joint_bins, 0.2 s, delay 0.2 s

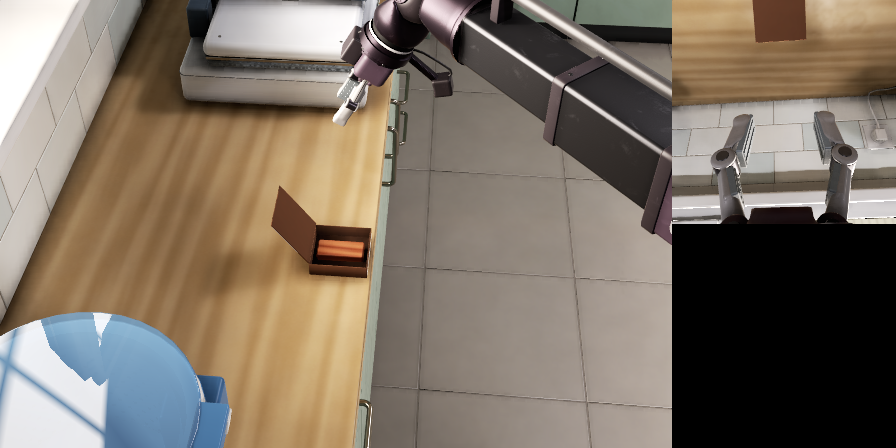R joints -41 121 126 23 -72 -52, 597 572 289, -1 48 -88, -100 0 1, 42. Torso joints 840. Camera -392 467 1057, 71 8 -70, 10 -99 -2

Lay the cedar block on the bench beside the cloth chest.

128 127 127 129 130 127 152 112
